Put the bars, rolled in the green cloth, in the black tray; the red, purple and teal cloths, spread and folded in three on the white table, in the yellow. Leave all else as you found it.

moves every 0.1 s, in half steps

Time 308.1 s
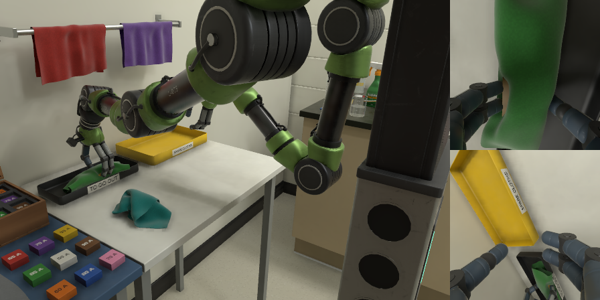C522 R474596555453582533544554428039t500471646i512528646m488528647e564607478 L403628520517598488417520553045t500531645i512468646m488469646e460559448

L480518511516500523500
L485516510516500523500
L491512505511500517500
hold
L499500498503500503500
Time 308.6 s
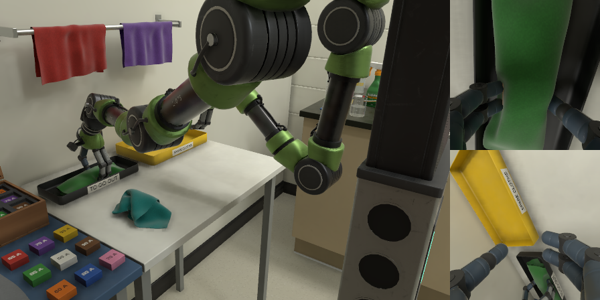C522 R474596555453582533544554428039t500471646i512528646m488528647e564607478 L399632522503600497416504554045t500531645i512468646m488469646e463566444

R502500499
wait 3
L503496497
hold
hold
L500498497501500502500
L500500497
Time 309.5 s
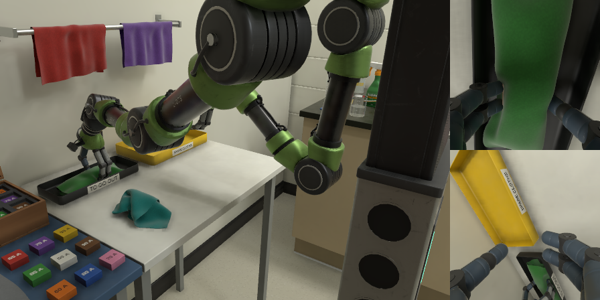C522 R474596555453582533544554428039t500471646i512528646m488528647e564607478 L399632522503600498416503554045t500531645i512468646m488469646e463567444

L500502497503500503500
L500504497503500503500
L500504497503500503500
hold
hold
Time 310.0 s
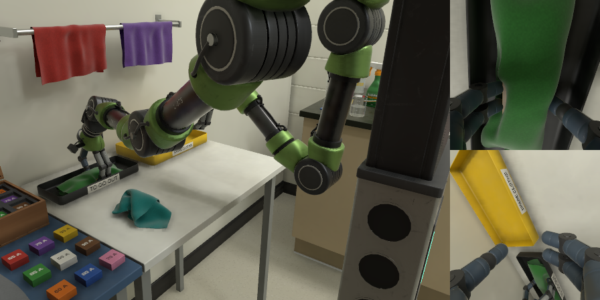C522 R474596555453582533544554428039t500471646i512528646m488528647e564607478 L399633522501600499416501554045t500531645i512468646m488469646e464568443

hold
Li500511498
Lt500491498i500508499m500507499
Lt500499500i500501500m500501500
Lt500506500i500496500m500495500
Lt500507500i500495500m500495500
Lt500507500i500495500m500495500
Lt500504500i500495500
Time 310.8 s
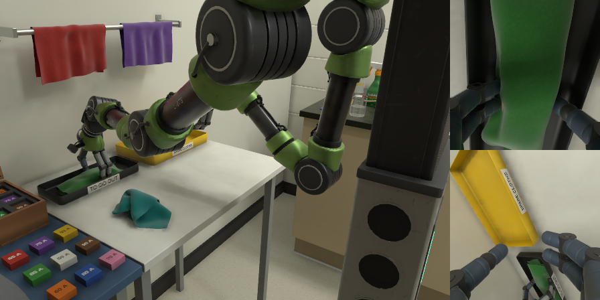C522 R474596555453582533544554428039t500471646i512528646m488528647e564607478 L399633523501600499416501554056t500537645i512465647m488464646e464568443

Lt500501500i500496500m500499500
Li500496500
hold
hold
Li500498500
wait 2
L503494497t500501500i500497500m500498500
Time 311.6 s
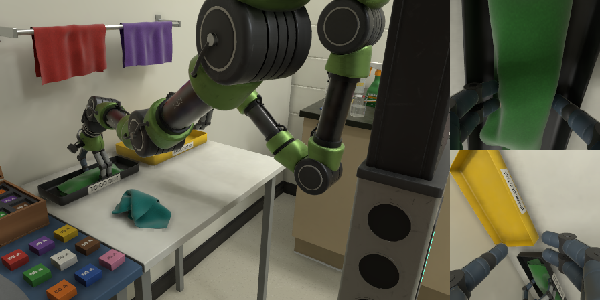C522 R474596555453582533544554428039t500471646i512528646m488528647e564607478 L399633522501600499416501554059t500539645i512462647m488463646e464568443

L503488497t500503500i500495500m500497500
L503478497i500494500
L502470496i500497500m500497500
L502462493501500502500i500500501
L504454489504498505500i500502500
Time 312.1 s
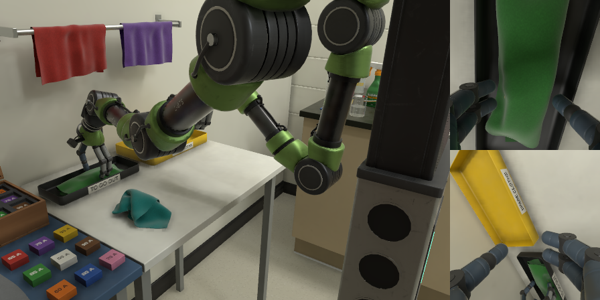C522 R474596555453582533544554428039t500471646i512528646m488528647e564607478 L399628522500600500416500554066t500541645i512458647m488459646e465569443

L506442482508498509500
L510430471510496515500
L512424464514494520500
L514424460515494521500
L513436466512494518500
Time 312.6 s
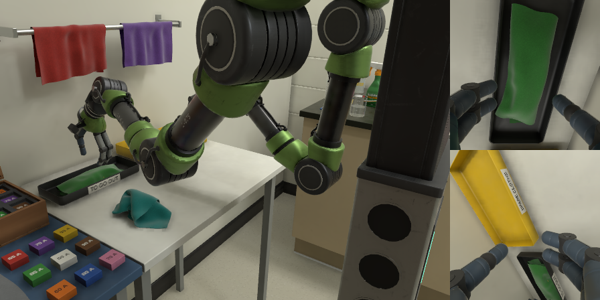C522 R474596555453582533544554428039t500471646i512528646m488528647e564607478 L401613516487599509415485550065t500541645i512459647m488459646e471581435

L508452472509496514500
L505474483
L501488492503498503500
hold
hold
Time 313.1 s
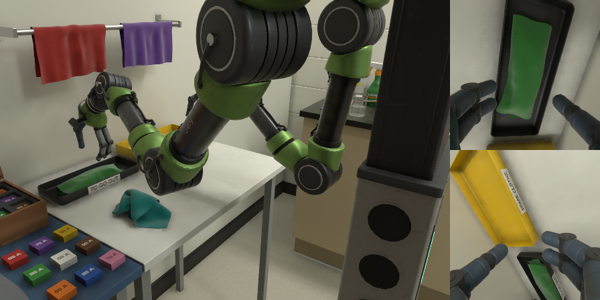C522 R474596555453582533544554428039t500471646i512528646m488528647e564607478 L401608514483598512415479548065t500541645i512459647m488459646e474585432

hold
R499496496501500502500 L502496496501500502500i500501500m500501500
R493496495503500503500t500499500i500501500m500501500 L502494493503500503500t500499500
R485496491504500505500 L501492489506498508500t500495500i500503500m500503500
R479494486506498508500 L500488484510498512500t500498500i500502500m500502500
R470492483508498509500 L499484477514496517500t500496500i500503500m500504500
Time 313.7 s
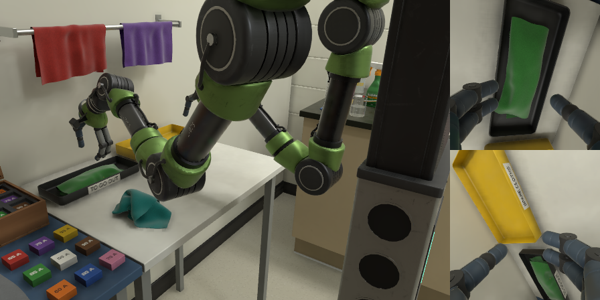C522 R471595554450579535542557430041t500470646i512528646m488528647e565607478 L401607512478596516416473546060t500539645i512461647m488461646e475587430

R466490481510498512500 L500478474516496520500t500500501i500501500m500500501
R459490479513498515500 L497476471521494522500i500501500m500501500
R455490477515498516500t500499500i500501500m500501500 L499476470522494524500t500499500
R451488478517498517500 L497474468523494528500t500499500i500501500m500502500
R448486478515498519500 L499472467524494529500m500501500
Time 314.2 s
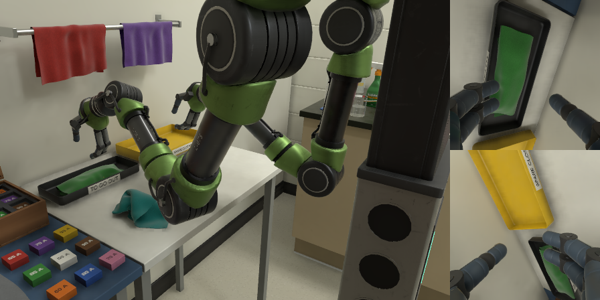C522 R462593550441569542536568437042t500470646i512529646m488529647e566607476 L400601507460587529421451537058t500537646i512462647m488463647e482594420

R445486477516496520500 L499470467525494531500t500496500i500503500m500503500
R444484476518496522500i500501500 L499468467527494533500t500498500m500502500
R444484476518496522500 L499468470527494533500t500496500i500503500m500503500
R447484476518498522500t500499500m500501500 L498468473527494533500t500499500
R448484478518498522500 L499470477527496533500
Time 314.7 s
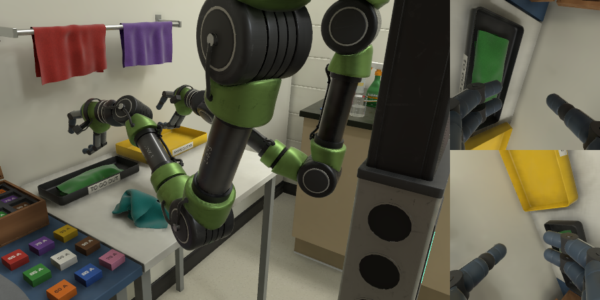C522 R449589545431554548526581447043t500469646i512530646m488530647e565607476 L399594501440568542434428521051t500534646i512465647m488466647e490601409

R451484481518498522500 L501470479527496533500
R455484483518498522500 L502472483525496531500i500502500m500501500
R460484486518498522500 L501472489523498528500
R461484488515498521500 L501474494521498529500
R464482491515500521500 L500474497521500529500t500499500
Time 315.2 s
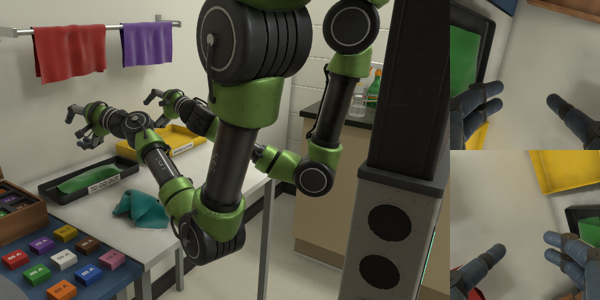C522 R439586543423536553513590458044t500469646i512530646m488530647e562607476 L398588498426544551451413506050t500534646i512467647m488467647e495604402

R465480492516500523500 L500474500521500529500m500501500
R465476492519500526500 L497470503523500531500
R465474492520500528500 L494468505523500531500
R464472494521500529500 L491468505524500532500t500499500i500501500
R462470492521498529500 L489466506525500534500m500501500
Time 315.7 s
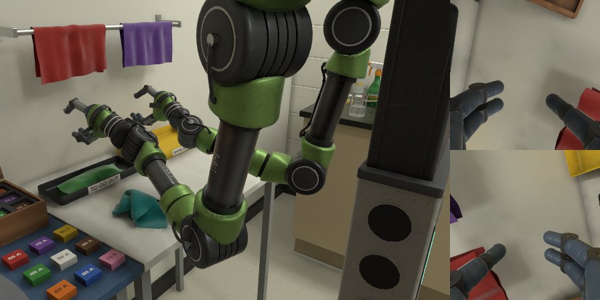C522 R431580542419513557494595471044t500469646i512530646m488530647e557606477 L397581499419518556472404490049t500533646i512467647m488467647e496604400

R462468492521498529500 L491466508525500534500
R464468494521498529500 L491466508525500534500
R465470495521500529500 L491466508524500532500i500501500m500501500
R468470495520500528500 L489468509523502531500
R471470496519500526500 L489470509523502528500t500498500
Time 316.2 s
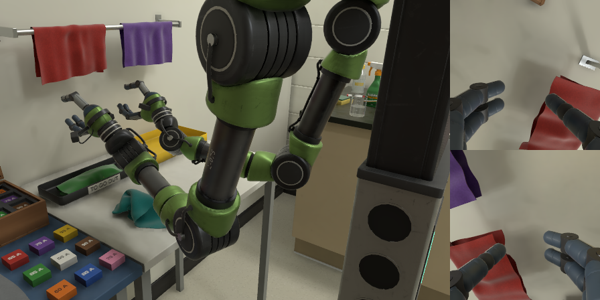C522 R423574541419486557474595486044t500469646i512530646m488530647e547604480 L394574501418488556495404473047t500533646i512468647m488468647e492603404

R473474496519500523500 L489474509520502525500t500499500m500501500
R476476496516500520500 L491474508516500523500
R479480496514500517500 L492478506514500520500
R483482498510498515500 L494482505511500517500i500501500m500501500
R489486499507500512500 L495486504510500512500
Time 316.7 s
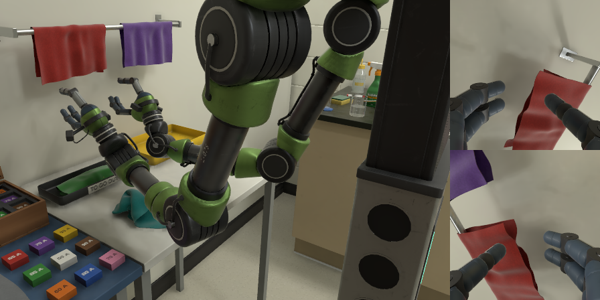C522 R418569540422469554461592496044t500469646i512530646m488530647e538600483 L392569503422469554510408462046t500532646i512469647m488469647e487600410

R494490499506500508500 L498490501506500508500
R499494498 L500492500504500505500
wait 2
R502498499
hold
Rt500499500i500502500m500501500 Lt500501500i500499500m500499500
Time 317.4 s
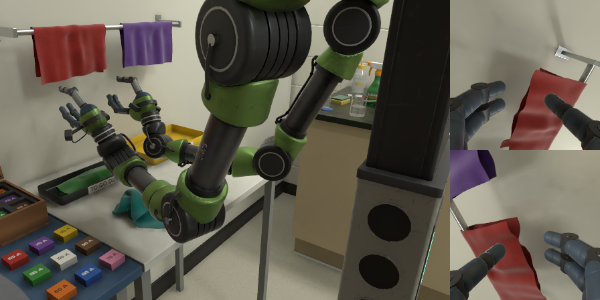C522 R417568540423466553458591498044t500469646i512530646m488530647e535599484 L392568503423466554513409460045t500532646i512469647m488469647e485599412

R503492503 L500494500
R504484507t500498500i500502500m500502500 L497490500m500498500
R504470515 L493480501t500501500i500499500
R505460519t500498500i500502500m500502500 L491472502t500502500i500498500m500498500
R505450525 L485466504
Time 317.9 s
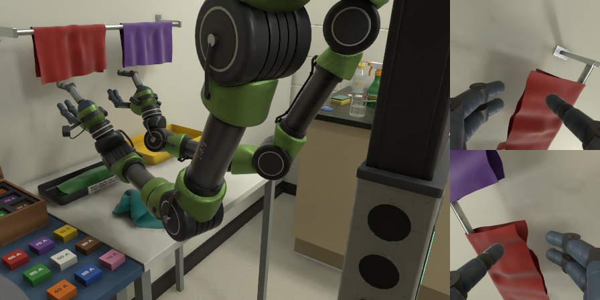C522 R417563543423466553459591498048t500467646i512532646m488532647e535599485 L390564504423466554513409460049t500534646i512468647m488467647e485599412

R504446527t500498500i500502500m500502500 L484462505t500502500i500498500m500498500
R501444530 L481462508
R498448530t500498500i500502500m500502500 L481464508t500502500i500498500m500498500
R495456525m500502500 L481470508
R492468522 L479476509
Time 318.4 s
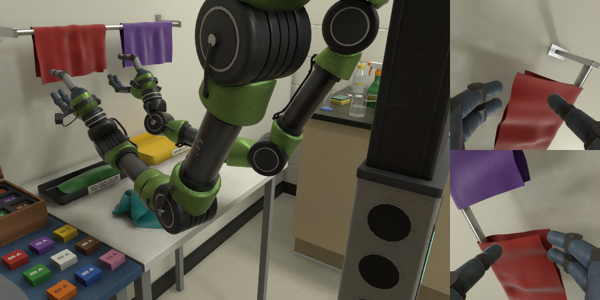C522 R417552549422466553459591498053t500465646i512534646m488534647e533598487 L385557506423466554513409460053t500536646i512466647m488466647e481597415

R487480519 L479484512
R481488518 L477488513
R476494517 L476490517
R473496517 L476494517
R476496515 L479492515
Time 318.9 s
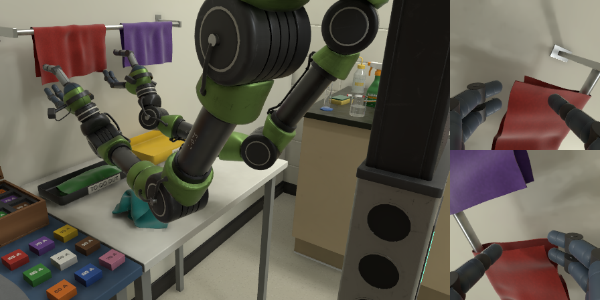C522 R412550554423466553458591498053t500464646i512535646m488535647e528595490 L380555509423466554513409460053t500536646i512465647m488465647e477593420

R482496512 L485494510
R491492505 L493488504
R496488498 L500482500
R499482493 L505476496
R500480490 L509476495
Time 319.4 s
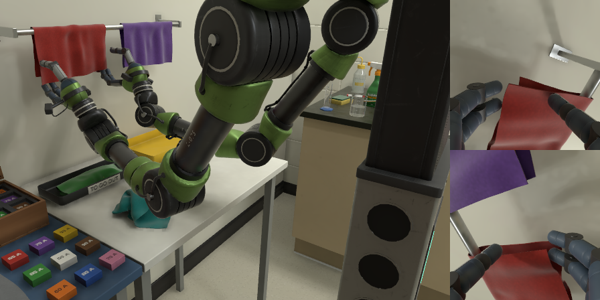C522 R409548555423466553458591498053t500464646i512535646m488535647e525593491 L378552510423466554513409460053t500536646i512465647m488465647e475591421

R499482486 L509480495
R497488484 L509484495
R495492481 L509488492
R495492481 L511490491
R496492480 L511490491
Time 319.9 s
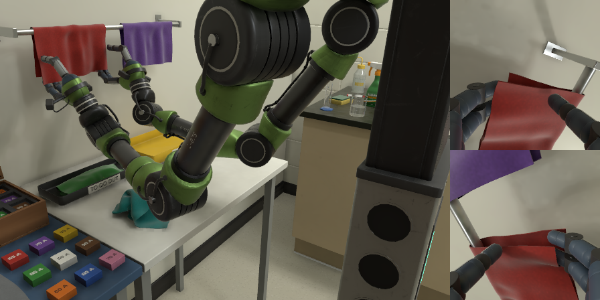C522 R408546551423466553459591498053t500464646i512535646m488535647e524593490 L380549509423466554513409460053t500536646i512465647m488465647e476592420

R499492483 L512492493
R505492483 L514492491
R510492484 L517492489
R516490482 L520494489
R520490481 L520494489
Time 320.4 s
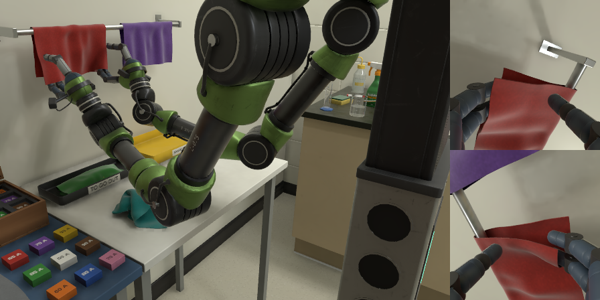C522 R409545548423466553459591498053t500464646i512535646m488535647e525594489 L383548508423466554512409460053t500536646i512465647m488465647e478594418

R520492484 L516496492
R518494488 L512496493
L509498495
hold
hold
R503498497
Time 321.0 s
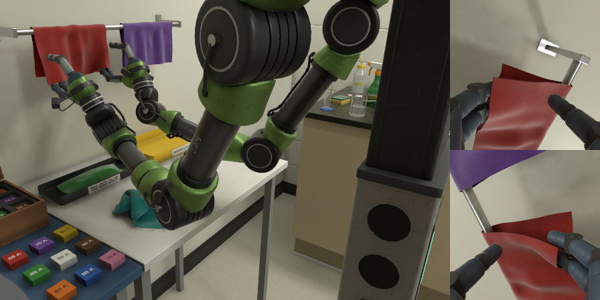C522 R412544546423466553459591498053t500464646i512535646m488535647e528595487 L385548507423466554512409460053t500536646i512465647m488465647e480595417

hold
hold
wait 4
R497500503 L502498499
R491504508
R482508512
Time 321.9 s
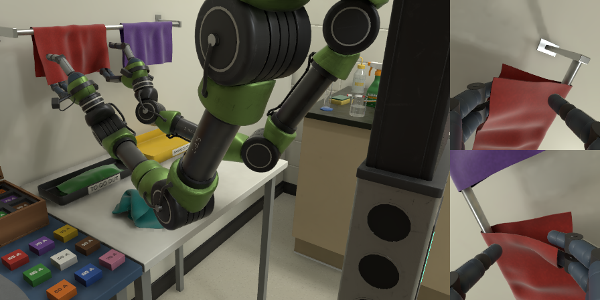C522 R411544546423466553459591498053t500464646i512535646m488535647e527595488 L385548507423466554513409460053t500536646i512465647m488465647e480595417

R474510516
R473510517
R473508514
R479506512
R484504508
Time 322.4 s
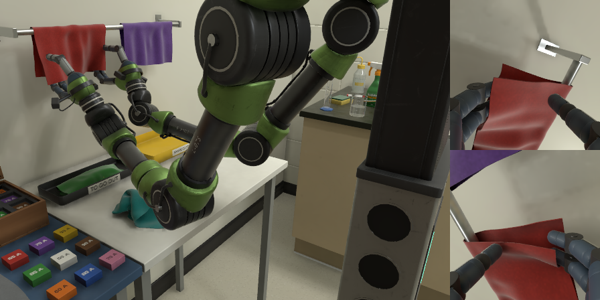C522 R405547550423466553458591498053t500464646i512535646m488535647e522591490 L385548507423466554513409460053t500536646i512465647m488465647e480595417

hold
R497498500
hold
hold
hold
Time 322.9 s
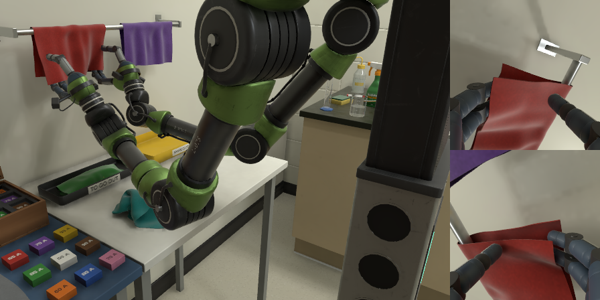C522 R404547550423466553459591498053t500464646i512535646m488535647e521590491 L385548507423466554513409460053t500536646i512465647m488465647e480595417

hold
R500502500
R500506503
R498508504
R500508503
hold
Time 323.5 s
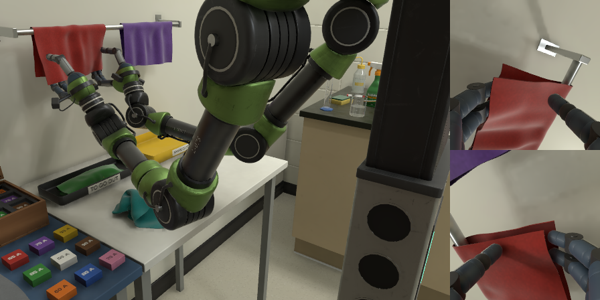C522 R403549551423466553459591498053t500464646i512535646m488535647e520590491 L385548507423466554513409460053t500536646i512465647m488465647e480595417

hold
R502498499
hold
hold
hold
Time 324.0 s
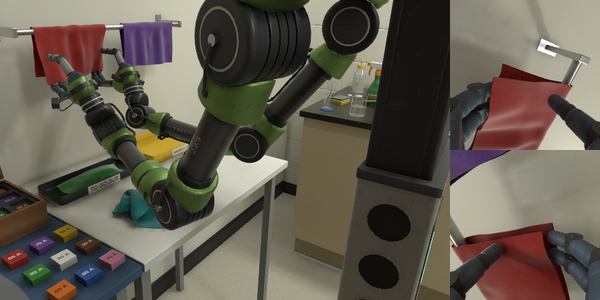C522 R403549551423466553459591498053t500464646i512535646m488535647e520590491 L385548507423466554513409460053t500536646i512465647m488465647e480595417

hold
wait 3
R502494499
R502488496
R502482496
R503480495
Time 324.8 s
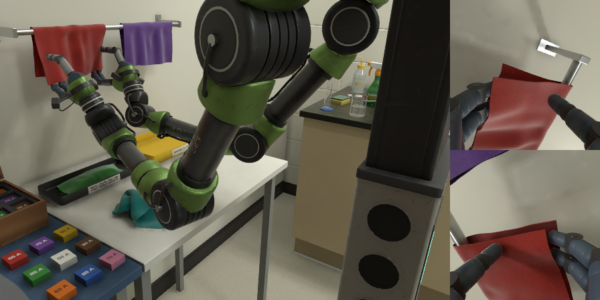C522 R403548551423466553459591498053t500464646i512535646m488535647e520590491 L385548507423466554513409460053t500536646i512465647m488465647e480595417

R505480493
R511482491
R517484489
R521486485
R529488482
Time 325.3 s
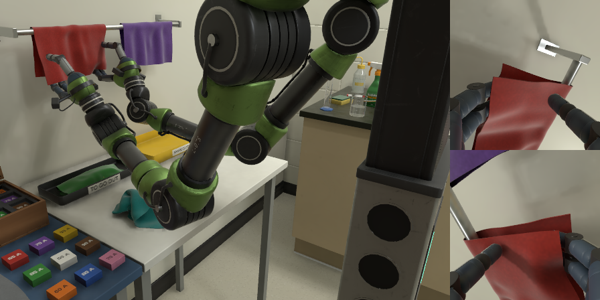C522 R405544549423466553459591498053t500464646i512535646m488535647e522591490 L385548507423466554513409460053t500536646i512465647m488465647e480595417

R533488478
R536490478
R532492479
hold
R511496494
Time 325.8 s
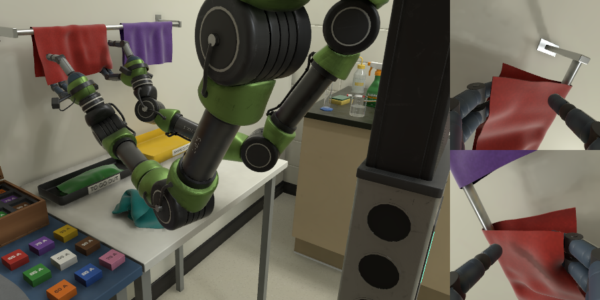C522 R411543545422466553459591498053t500464646i512535646m488535647e527595487 L385548507423466554513409460053t500536646i512465647m488465647e480595417

hold
hold
R503498497
hold
hold
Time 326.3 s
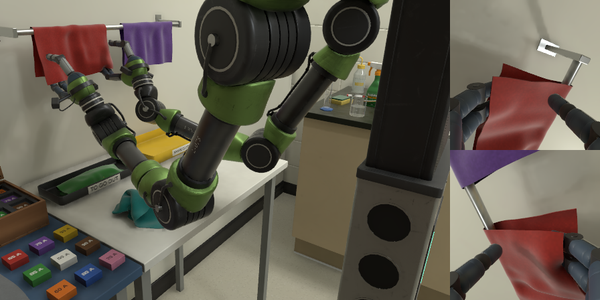C522 R412542545423466553459591498053t500464646i512535646m488535647e528595487 L385548507423466554513409460053t500536646i512465647m488465647e480595417

hold
hold
hold
R500500500t500502500i500499500m500498500 L502500499t500497500i500502500m500502500
R499502498t500508498i500494499m500494499 L501502502t500492498i500506499m500506499
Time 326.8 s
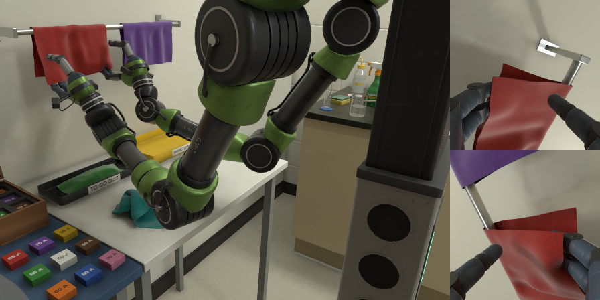C522 R411543545423466553459591498053t500464646i512535646m488535647e528595487 L385548507423466554513409460053t500536646i512465647m488465647e480595417

R499504498t500505500i500495500m500495500 L501504502t500498500i500502500m500502500
R497504497t500504500 L501504502t500489498i500509499m500509499
R497506497t500513497i500490498m500489498 L501504502t500498500i500503500m500503500
Rt500504500i500496500m500495500 L501504502t500495499i500504499m500504499
R499506498t500503501i500496501m500496501 L501504502t500486497i500511498m500511498
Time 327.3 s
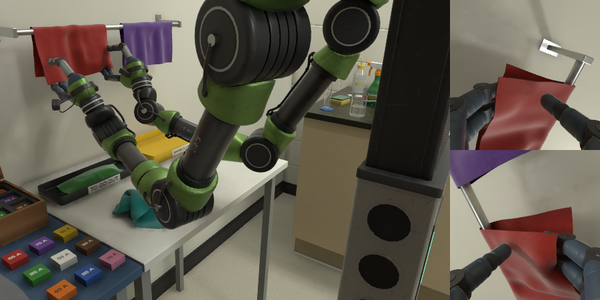C522 R411544545423466553459591498031t500477644i512525645m488524645e527595487 L385549507423466554513409460037t500527644i512472646m488472646e480595418

R499504498t500501501i500499501m500499501 L501504502t500497501i500504501m500504501
R499504498t500513496i500490498m500490497 L501504502t500498501i500503501m500503501
R500504497t500504500i500495500m500495500 L501504502t500501502i500500501m500500501
R499504498t500501501m500496500 L501504502t500489496i500509497m500509497
R497504497t500501500i500498500m500498500 L501504502t500496500i500505500m500505500
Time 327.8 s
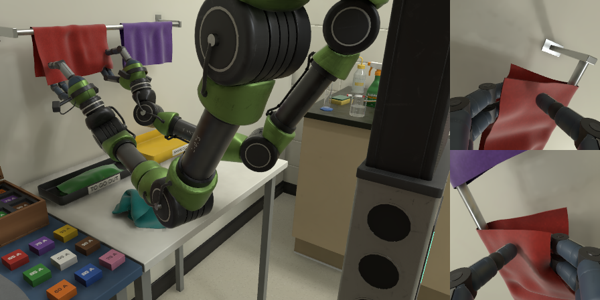C522 R410545545423466553458591498021t500481644i512520646m488519646e527595487 L384550508423466554513409460023t500519644i512479646m488479646e479595418

R497504497t500516494i500488496m500488496 L501504502t500498501
R497504497t500527486i500479491m500479491 L501504502t500501503i500501502m500501502
R499504498t500525487i500479492m500480492 L501504502t500498502i500503501m500503501
R499504498i500485494m500485494 L501504502t500496500i500504500m500504500
R500506497t500513494 L501502502t500495500i500505500m500505500
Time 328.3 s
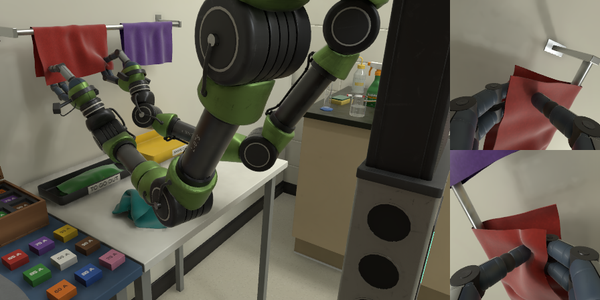C522 R409547545423466553459591498000t500498637i512507642m488507642e526594487 L384552509423466554513409460013t500515646i512484647m488484647e479595418

R500506497i500487495m500487495 L501502502t500494500i500505500m500505500
R499506498 L501504502t500495500i500505500m500505500
R499504498t500514492i500486494m500486494 L501504502t500495500i500505500m500505500
Rt500515492m500485494 Lt500494500i500505500m500505500
Ri500485493 Li500505500m500505500
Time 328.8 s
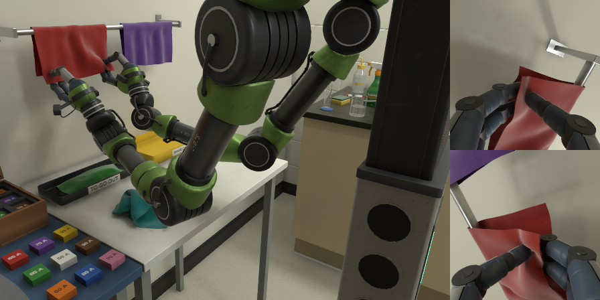C522 R408548545423466553458591498000t500498639i512506643m488506643e526594487 L384553509423466554513409460000t500508646i512491647m488491647e479594419

Rm500485493 Lt500494500i500506500m500506500
Rt500516491 Li500506499m500506499
Ri500484492m500484492 Lt500497499i500507499m500507499
Rt500517490 Lt500488494i500509496m500509496
Lt500477487i500518491m500518491
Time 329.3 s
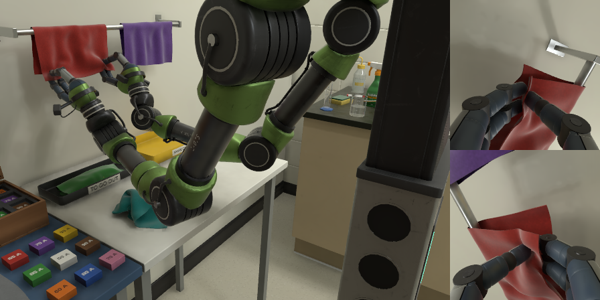C522 R408548545423466553459591498000t500498639i512506644m488506643e526594487 L384553509423466554513409460000t500507647i512494648m488494648e479594419

Lt500467478i500526485m500525485
Lt500467477i500526485m500526485
hold
Lt500469479
hold
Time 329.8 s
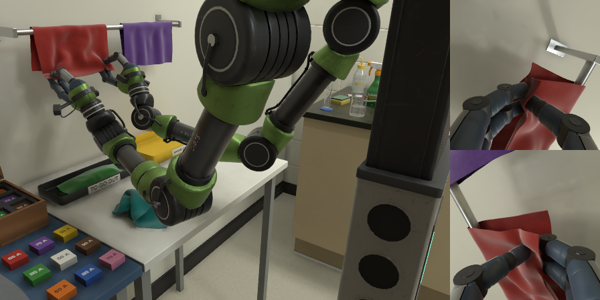C522 R408548545423466553459591498000t500498639i512506644m488506643e526594487 L384553509423466554513409460000t500503645i512495647m488496647e479594419

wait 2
Lt500470479
L502498499t500474483i500521488m500520488
Lt500489493i500509495m500508495
Lt500504499i500497499m500497499
Lt500508500i500494500m500494500
Lt500509501i500493500m500493501
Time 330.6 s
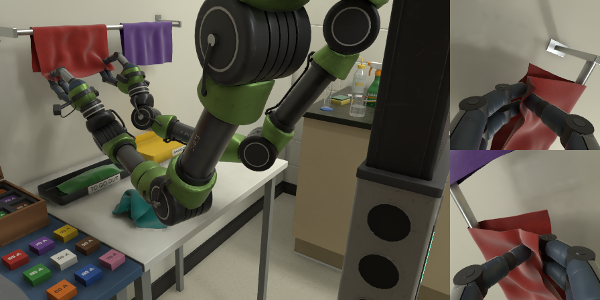C522 R408548545423466553459591498000t500498639i512506644m488506643e526594487 L384553509423466554513409460000t500507645i512493646m488493646e479594419

Lt500507501m500494501
Lt500503500i500498500m500498500
Lt500501500i500499500m500498500
L500496497t500501500i500498500m500498500
L500494497m500498500
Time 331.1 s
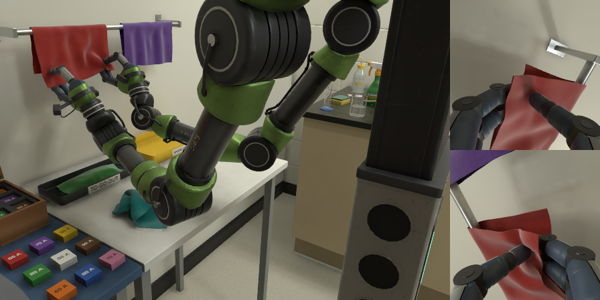C522 R408548545423466553459591498000t500498639i512506644m488506643e526594487 L384553509423466554513409460008t500513645i512488647m488488647e479594419

L499492498t500504500i500496500m500496500
L499492498t500502500i500499500m500499500
L499490498t500506500i500495500m500495500
L497490497t500501500i500498500m500499500
L494490499t500507500i500493500m500493500
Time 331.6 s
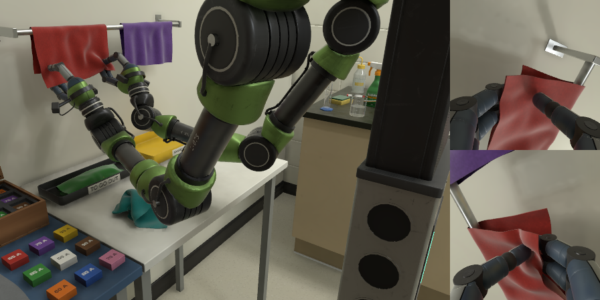C522 R408548545423466553459591498000t500498639i512506644m488506643e526594487 L383551509423466554512409460017t500518646i512484647m488483647e478594419

L493492501t500501500i500498500m500498500
L488492505t500508500i500492500m500492500
L484490505t500501500i500499500m500499500
L484488505t500508500i500492500m500492500
L488488505
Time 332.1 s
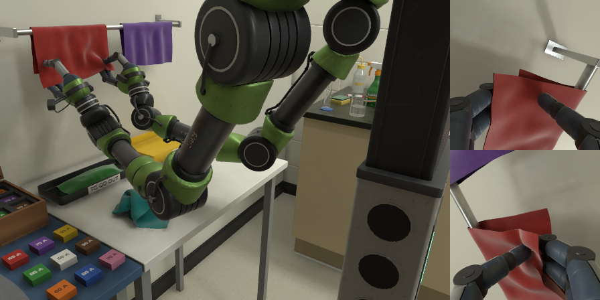C522 R408548545423466553459591498000t500498639i512506644m488506643e526594487 L380550510423466554513409460029t500524646i512478647m488478647e476592421

L494486502
L498482501
L500480500
L503482500
L507484496
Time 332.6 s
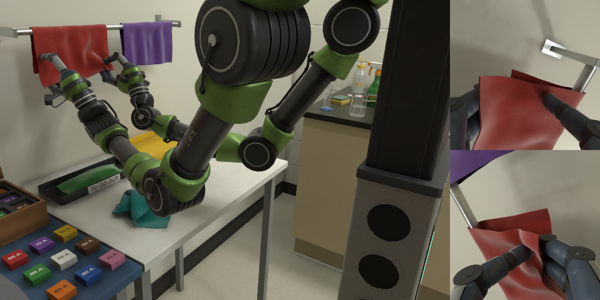C522 R408548545423466553459591498000t500498639i512506644m488506643e526594487 L379547511423466554513409460039t500529646i512472647m488472647e475591422

L512488493
L518492488
L526492484
L527496483
L524496485
